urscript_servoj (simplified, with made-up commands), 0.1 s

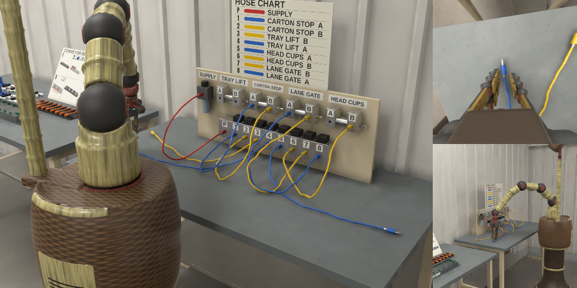R joints -28 44 27 67 5 38 -45, 650 347 49, 3 8 -100, 94 -35 0, 25. Torso joints 341. Base. Camera -930 -726 805, 85 37 -38, 39 -92 -2
servoj([-0.4884, 0.7725, 0.4786, 1.1695, 0.0892, 0.6547, -0.7892])
rq_move(206)
set_torso([0.341])
set_base([0.000, 0.000, 0.0000])

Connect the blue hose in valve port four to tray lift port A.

servoj([-0.4868, 0.7970, 0.4920, 1.1602, 0.0980, 0.6240, -0.8829])
